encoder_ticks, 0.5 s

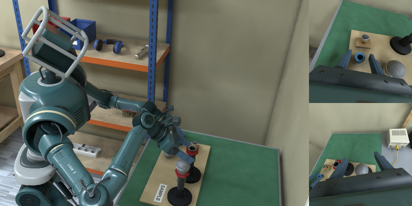R joints 68 58 -51 123 -135 86 57, 535 -262 259, 79 -5 -62, -6 -100 0, 80. L joints 33 31 -43 103 -151 53 20, 576 93 48, 71 -40 -58, -49 -87 0, 52. Torso joints 372. Base. Camera 300 -1162 1016, 10 85 -52, 99 -10 3
2821,2707,1468,3443,517,3025,2691,80,2426,2396,1554,3215,325,2647,2274,52,372,0,0,2048

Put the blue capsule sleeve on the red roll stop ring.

2821,2707,1468,3444,517,3025,2691,80,2423,2396,1554,3216,322,2644,2274,21,372,0,0,2048
